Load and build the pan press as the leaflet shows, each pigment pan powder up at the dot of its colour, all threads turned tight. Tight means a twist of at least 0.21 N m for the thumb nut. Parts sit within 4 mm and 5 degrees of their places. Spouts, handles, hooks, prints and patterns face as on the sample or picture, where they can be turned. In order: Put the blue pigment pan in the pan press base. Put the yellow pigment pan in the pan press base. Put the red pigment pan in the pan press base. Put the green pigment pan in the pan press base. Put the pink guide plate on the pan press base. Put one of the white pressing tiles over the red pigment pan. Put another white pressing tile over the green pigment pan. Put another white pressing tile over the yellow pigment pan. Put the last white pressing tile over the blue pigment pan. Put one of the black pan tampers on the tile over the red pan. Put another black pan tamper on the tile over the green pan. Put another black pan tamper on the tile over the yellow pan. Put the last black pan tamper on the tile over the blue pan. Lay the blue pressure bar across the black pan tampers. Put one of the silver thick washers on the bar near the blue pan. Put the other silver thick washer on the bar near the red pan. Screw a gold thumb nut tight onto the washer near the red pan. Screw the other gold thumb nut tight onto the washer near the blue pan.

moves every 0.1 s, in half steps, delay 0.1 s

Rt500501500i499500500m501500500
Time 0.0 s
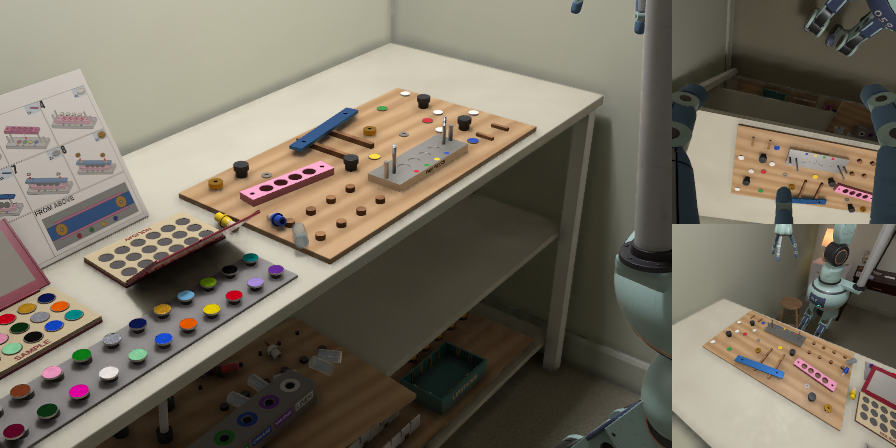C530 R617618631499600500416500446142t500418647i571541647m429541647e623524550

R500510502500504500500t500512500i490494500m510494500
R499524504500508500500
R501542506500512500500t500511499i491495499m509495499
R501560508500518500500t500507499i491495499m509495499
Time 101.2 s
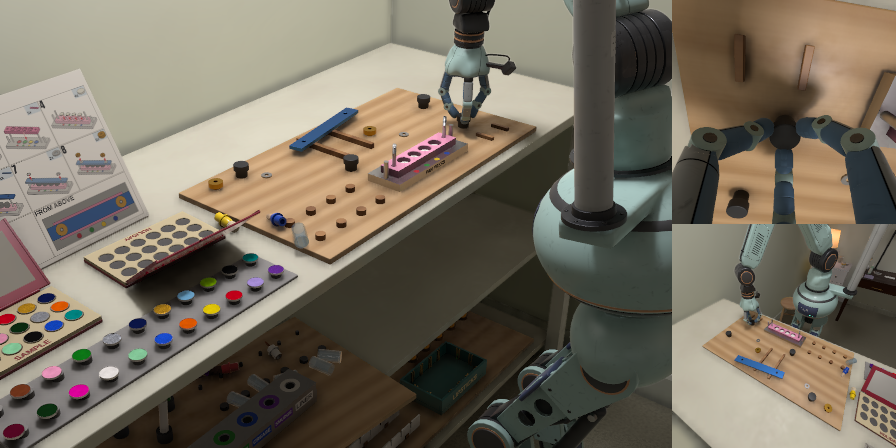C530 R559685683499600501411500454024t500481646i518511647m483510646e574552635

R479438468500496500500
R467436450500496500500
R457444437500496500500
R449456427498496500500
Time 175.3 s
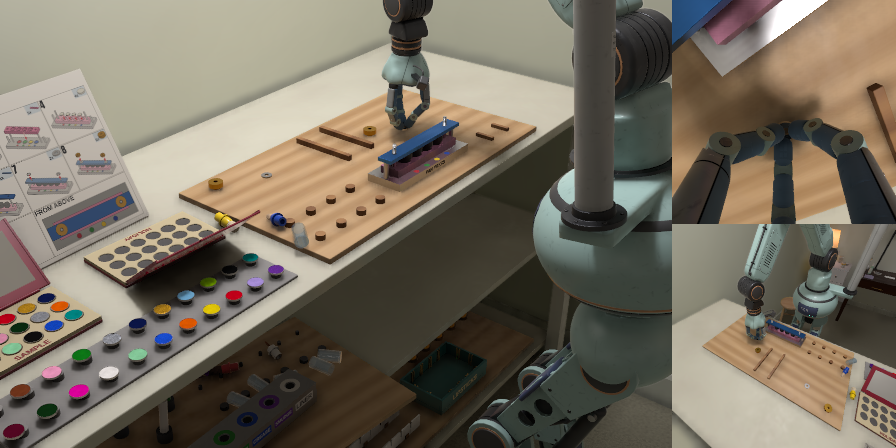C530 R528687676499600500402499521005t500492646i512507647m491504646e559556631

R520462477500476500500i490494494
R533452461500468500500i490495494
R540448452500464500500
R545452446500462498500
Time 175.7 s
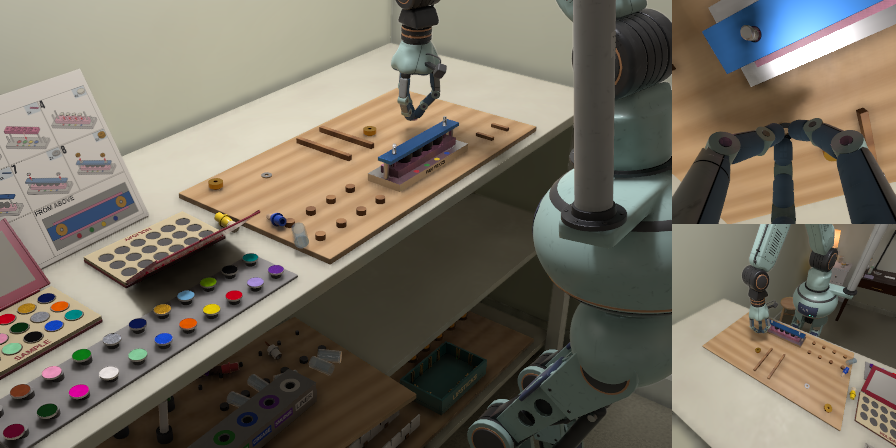C530 R534677669499600501400499499005t500492646i512507647m491504646e565546623

R545458446498462498500
R545462444498462500500i489494493m511495493
R538476451498468500500t500508496m511494493
R527494468500478498500i488494493
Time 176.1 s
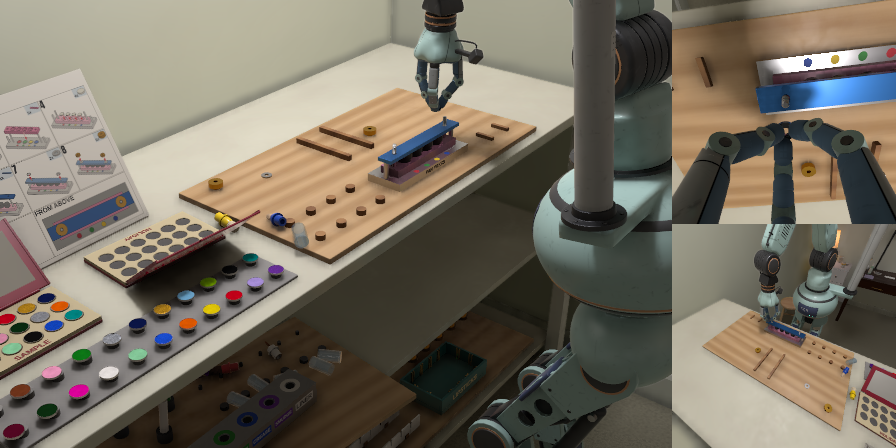C530 R543670658499600501404499472005t500492646i512507646m491504646e572537613

R515504484500488498500i487493493m512494493
R505502495498494500500t500509495m513494492
hold
hold
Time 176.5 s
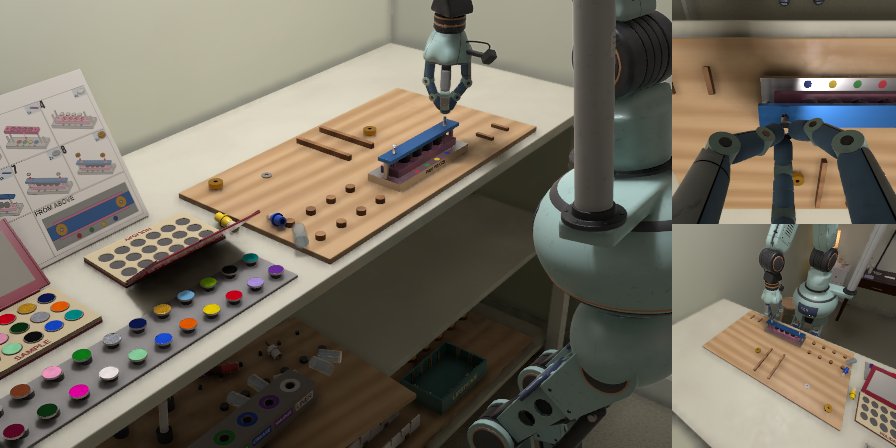C530 R545670656499600500406499466005t500492646i512507646m491504646e573536612

hold
R500508502
R500514502
R500512502
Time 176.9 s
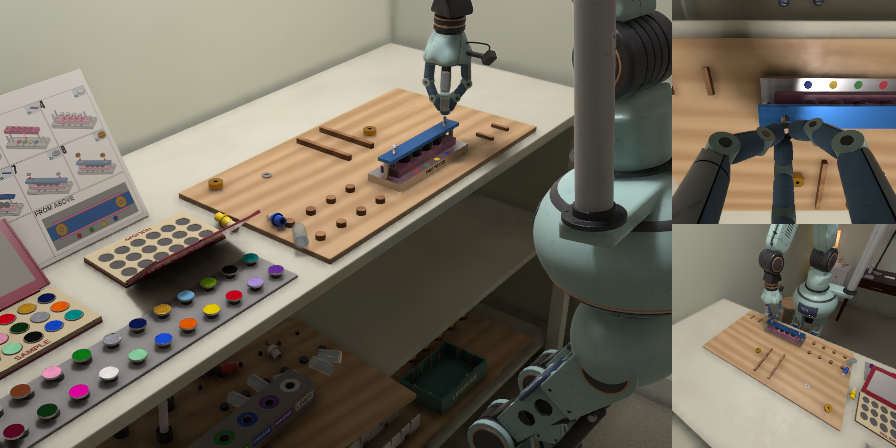C530 R545671656499600500406499466005t500492646i512507647m491504646e572537613

R500510502
R500512500
R500512500
R500508500
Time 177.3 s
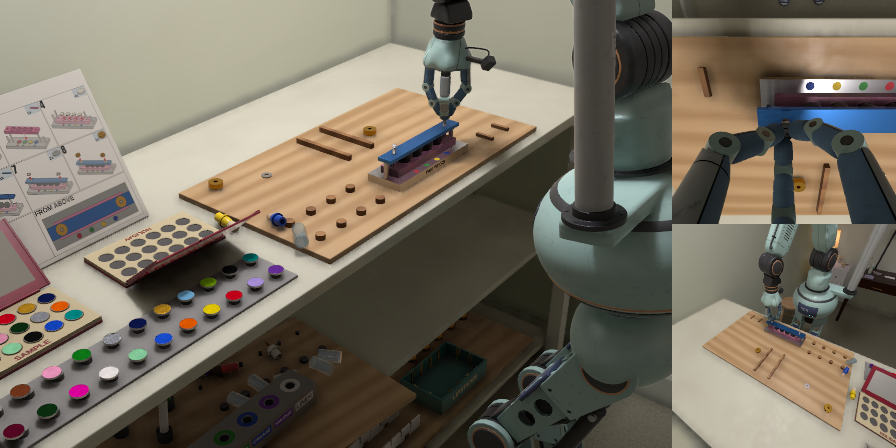C530 R545674656499600500406499466005t500492646i512507647m491504646e572538614

hold
hold
R500502500t500508496i488493493m512494493
R500506500t500504497i492496495m507497495
R500508500t500495499i499500498m498502498
